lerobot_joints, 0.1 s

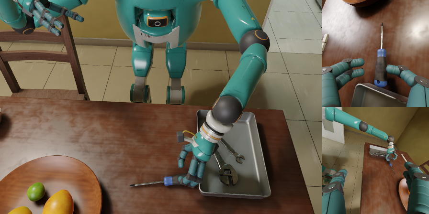R joints 53 67 28 115 -60 87 -134, 437 -230 325, 24 86 -44, 93 -7 36, 126, tips 0 -75 146, 12 74 147, -12 74 147. L joints 100 44 -56 52 -91 58 -153, 765 119 55, 39 -44 -81, -92 -15 -36, 44, tips 0 31 129, 12 -30 131, -12 -30 130. Torso joints 356. Camera 1101 83 754, -64 -4 -77, -6 100 0
{"right_j1.pos": 53.4, "right_j2.pos": 66.9, "right_j3.pos": 27.7, "right_j4.pos": 115.3, "right_j5.pos": -60.2, "right_j6.pos": 87.3, "right_j7.pos": -134.0, "right_grip.pos": 100, "right_thumb_x.pos": 0.0, "right_thumb_y.pos": -74.9, "right_thumb_z.pos": 145.6, "right_index_x.pos": 11.5, "right_index_y.pos": 73.6, "right_index_z.pos": 146.7, "right_middle_x.pos": -11.5, "right_middle_y.pos": 73.6, "right_middle_z.pos": 146.7, "left_j1.pos": 99.7, "left_j2.pos": 44.1, "left_j3.pos": -56.3, "left_j4.pos": 52.1, "left_j5.pos": -90.6, "left_j6.pos": 58.5, "left_j7.pos": -152.6, "left_grip.pos": 35, "left_thumb_x.pos": 0.0, "left_thumb_y.pos": 31.0, "left_thumb_z.pos": 129.1, "left_index_x.pos": 11.5, "left_index_y.pos": -29.7, "left_index_z.pos": 130.5, "left_middle_x.pos": -11.5, "left_middle_y.pos": -29.9, "left_middle_z.pos": 130.5, "t1.pos": 356.3}

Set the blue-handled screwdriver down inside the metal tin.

{"right_j1.pos": 53.4, "right_j2.pos": 66.9, "right_j3.pos": 27.7, "right_j4.pos": 115.3, "right_j5.pos": -60.2, "right_j6.pos": 87.3, "right_j7.pos": -134.0, "right_grip.pos": 100, "right_thumb_x.pos": 0.0, "right_thumb_y.pos": -74.9, "right_thumb_z.pos": 145.6, "right_index_x.pos": 11.5, "right_index_y.pos": 73.6, "right_index_z.pos": 146.8, "right_middle_x.pos": -11.5, "right_middle_y.pos": 73.6, "right_middle_z.pos": 146.8, "left_j1.pos": 99.3, "left_j2.pos": 43.6, "left_j3.pos": -56.4, "left_j4.pos": 51.2, "left_j5.pos": -90.6, "left_j6.pos": 57.9, "left_j7.pos": -153.4, "left_grip.pos": 35, "left_thumb_x.pos": 0.0, "left_thumb_y.pos": 30.9, "left_thumb_z.pos": 129.2, "left_index_x.pos": 11.5, "left_index_y.pos": -29.5, "left_index_z.pos": 130.4, "left_middle_x.pos": -11.5, "left_middle_y.pos": -30.0, "left_middle_z.pos": 130.4, "t1.pos": 356.3}
